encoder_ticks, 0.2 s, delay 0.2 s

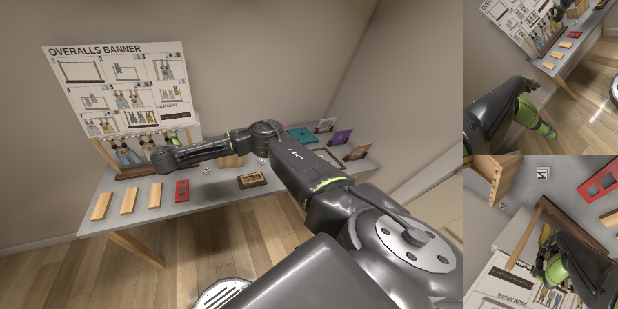R joints 80 18 -96 89 18 -82 -81, 648 -87 170, 95 -26 15, 16 2 -99, 4, tips 18 33 106, 19 58 108, 6 45 62, -10 43 56, -22 41 51. L joints 137 107 -107 104 106 -89 -32, 328 483 239, 0 -1 -100, -81 58 -1, 96, tips 15 12 123, 21 -106 124, 4 -106 125, -13 -107 122, -28 -104 102. Torso joints 440. Base. Head -30 44. Camera 94 -38 563, 62 -36 -69, -49 -87 0
2960,2248,961,3064,2257,1113,1130,4,18,33,106,19,58,108,6,45,62,-10,43,56,-22,41,51,3604,3262,825,3237,3255,1040,1687,96,15,12,123,21,-106,124,4,-106,125,-13,-107,122,-28,-104,102,440,0,0,2048,1711,2548

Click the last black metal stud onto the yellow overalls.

2928,2232,896,3021,2070,1122,1219,0,19,38,104,19,52,104,6,44,63,-10,43,55,-21,40,52,3604,3261,824,3236,3255,1041,1688,96,15,12,123,21,-106,124,4,-106,125,-13,-107,122,-28,-104,102,440,0,0,2048,1712,2548
